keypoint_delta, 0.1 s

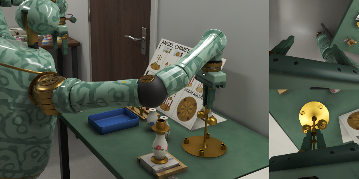R 252 472 1145, 0 100 0, -37 0 93, 14. L -350 434 1714, 0 100 0, 54 0 -84, 110. Base. Camera 636, 0 35 94, 100 -1 0

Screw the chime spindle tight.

R500501500505499489496499512 L500500500 B500500500
